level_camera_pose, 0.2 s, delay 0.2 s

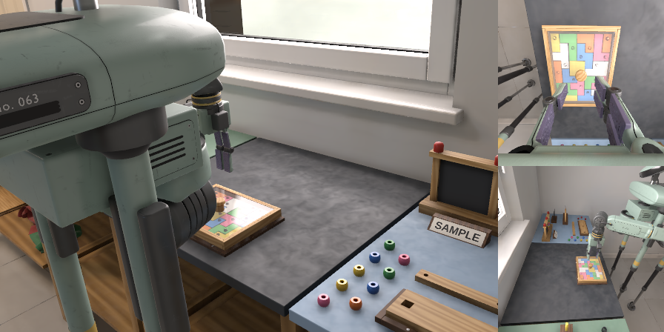R -112 449 1029, 0 100 0, 70 -1 72, 46. Base. Camera 590, -3 40 92, 100 8 0
R472612507500600500570499572046 B500500500

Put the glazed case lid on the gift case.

R472606507500600500570500571046
